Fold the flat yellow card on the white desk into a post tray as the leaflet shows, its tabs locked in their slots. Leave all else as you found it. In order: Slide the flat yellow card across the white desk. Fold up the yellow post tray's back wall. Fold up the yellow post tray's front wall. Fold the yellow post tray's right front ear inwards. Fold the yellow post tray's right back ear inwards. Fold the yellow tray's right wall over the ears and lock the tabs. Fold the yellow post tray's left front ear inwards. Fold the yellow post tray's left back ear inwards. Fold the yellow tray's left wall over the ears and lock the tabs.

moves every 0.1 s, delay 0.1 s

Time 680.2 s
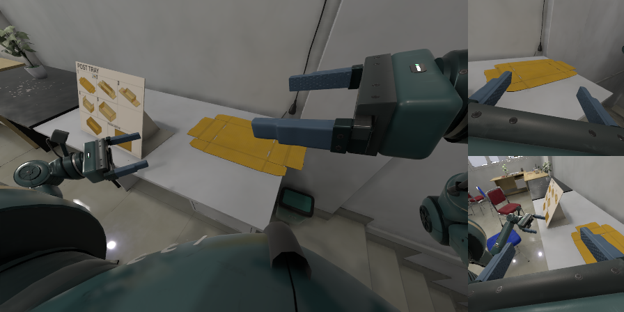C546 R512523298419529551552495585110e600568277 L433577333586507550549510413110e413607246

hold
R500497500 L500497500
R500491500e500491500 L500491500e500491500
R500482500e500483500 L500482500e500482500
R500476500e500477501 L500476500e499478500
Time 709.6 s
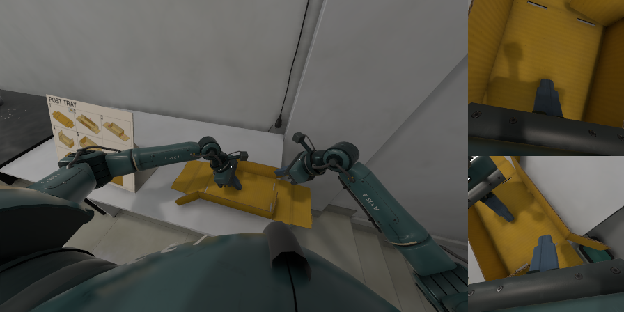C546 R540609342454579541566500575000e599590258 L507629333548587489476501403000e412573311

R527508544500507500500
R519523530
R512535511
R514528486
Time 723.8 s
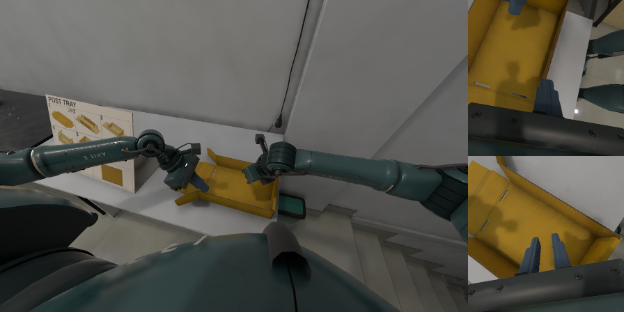C546 R512615336475588540584500554020e595558285 L476609317557581489480500402000e379553288

R488526502498481499500 L474503485499499497500
R490526502499482499500 L476505486499499497500
R493523501499486499500 L480511488
R495520500499490500500 L485519491
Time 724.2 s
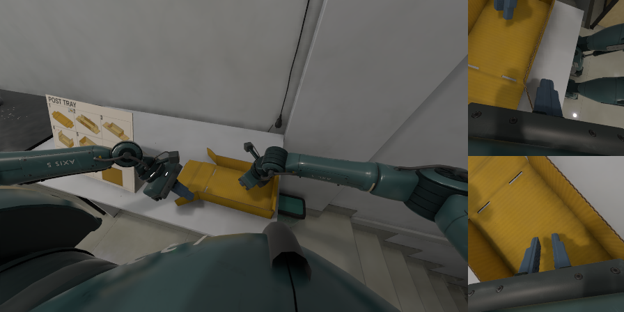C546 R507626337467590530567500574020e591561286 L466612312561579489481500402000e373544278

R498520500 L492524495
R500519500 L497525499
R500511500 L500516500
R500512500499500499500 L500507501
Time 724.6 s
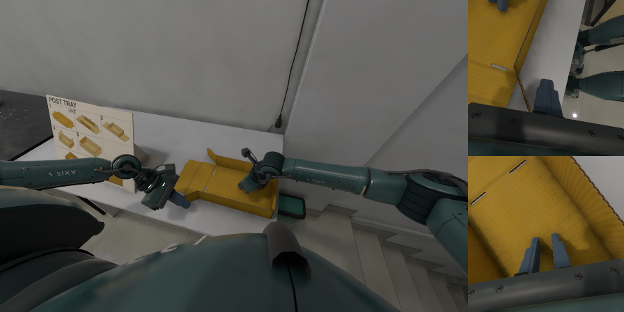C546 R507630337465589529564500577020e590564286 L464621311561579489481500402000e373546279

L500502501
hold
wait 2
L500500502
hold
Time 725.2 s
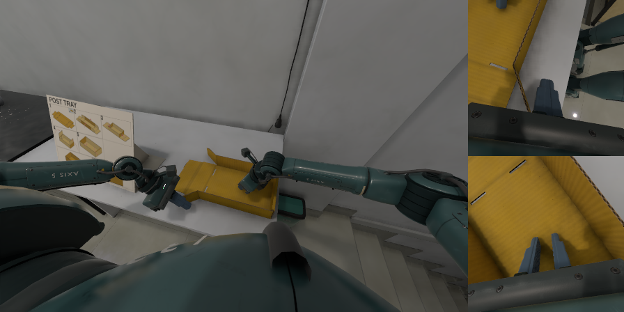C546 R507630337466589529564500577020e590564286 L464621311560579489481500402000e373546279

L500501502
L500501502
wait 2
R501512499 L490500515500499500500
R501513499 L482500530500498500500
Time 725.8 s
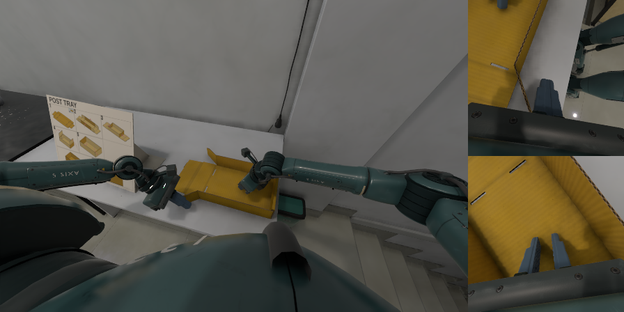C546 R507630337466589529564500577020e590564286 L463621312560579489481500402000e373546279

R502514498 L486500538499497500500
L495501539499497500500
L508501537500497500500
L521501532501497500500
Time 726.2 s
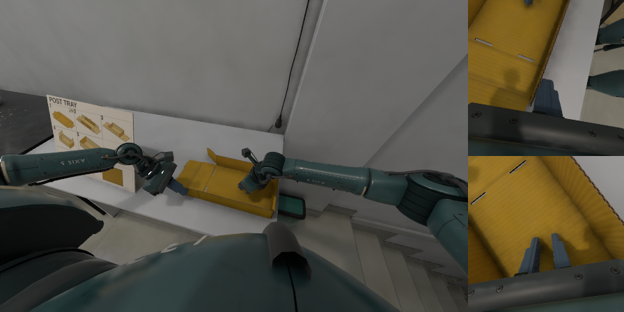C546 R507630337465589529564500577020e591564286 L459621328561579491485500401000e377552284

L531501522501497500500
L536501511500496500500e516513521
L537501498500496500500e513509516
L534501486500497500500
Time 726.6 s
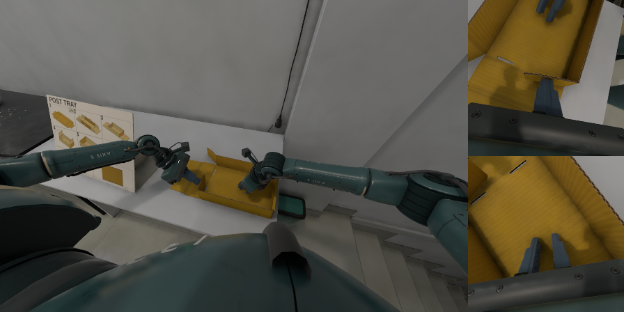C546 R507630337465589529564500577020e591564286 L475621334561579494491500400000e383558293

L526501477500497500500
L517501474500497500500
L508501483500498500500
L502498496500498500500
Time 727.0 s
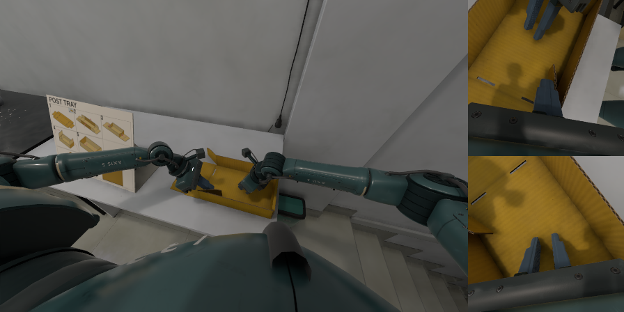C546 R507630337465589529564500577020e591564286 L483621325562579497494501400000e384559293

L498485510499496500500
L494471525499494500500
L494473539500493500500
L498483547500493500500
